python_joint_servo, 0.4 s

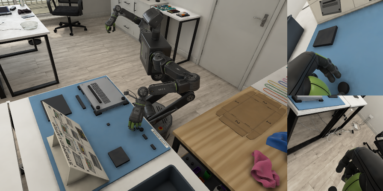R joints 99 105 -70 103 118 -88 -36, 303 -477 207, 0 0 -100, 76 64 0, 17, tips 17 24 107, 17 70 108, 7 43 74, -10 40 66, -21 39 59. L joints 72 113 -83 122 53 -66 79, 295 573 44, 0 0 -100, -54 -84 0, 27, tips 15 -26 124, 23 -68 126, 6 -68 125, -10 -40 66, -21 -39 60. Torso joints 259. Base. Camera 491 1351 954, -23 -74 -64, -97 24 7
right.servo_j([1.723, 1.834, -1.230, 1.798, 2.059, -1.542, -0.626])
right.gripper.move(0.017)
right.move_thumb(0.017, 0.024, 0.107)
right.move_index(0.017, 0.070, 0.108)
right.move_middle(0.007, 0.043, 0.074)
right.move_ring(-0.010, 0.040, 0.066)
right.move_little(-0.021, 0.039, 0.059)
left.servo_j([1.249, 1.965, -1.454, 2.126, 0.925, -1.159, 1.381])
left.gripper.move(0.027)
left.move_thumb(0.015, -0.026, 0.124)
left.move_index(0.023, -0.068, 0.126)
left.move_middle(0.006, -0.068, 0.125)
left.move_ring(-0.010, -0.040, 0.066)
left.move_little(-0.021, -0.039, 0.060)
torso.move(0.259)
base.move(0.000, 0.000, 0.000)

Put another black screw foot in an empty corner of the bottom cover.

right.gripper.move(0.018)
right.move_index(0.018, 0.069, 0.108)
right.move_ring(-0.010, 0.040, 0.065)
left.servo_j([1.227, 1.947, -1.507, 2.110, 0.882, -1.110, 1.425])
left.gripper.move(0.029)
left.move_thumb(0.015, -0.025, 0.124)
left.move_ring(-0.010, -0.041, 0.066)
